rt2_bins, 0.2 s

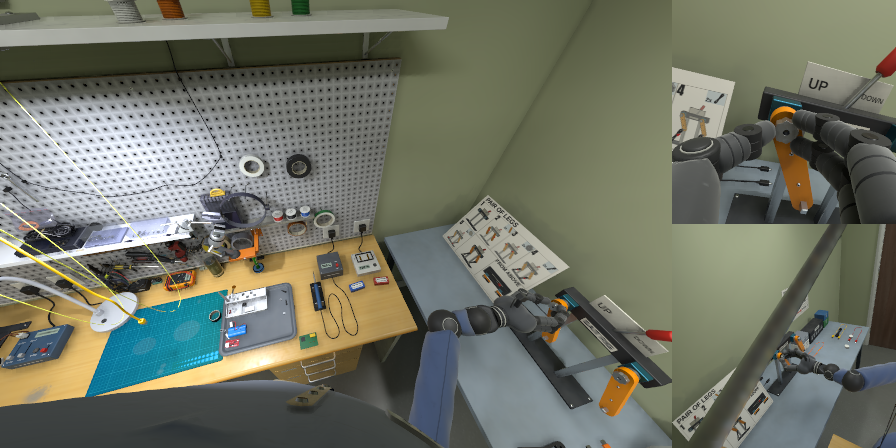R 617 -512 275, 48 -87 -6, -85 -49 19, 16, tips 0 -20 176, 15 18 178, -15 18 177. Base. Camera 130 22 959, 65 22 -73, 32 -95 0

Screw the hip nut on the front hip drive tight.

0 128 128 129 161 71 119 254 128 128 129 128 128 128 128 128 128 128 128 128
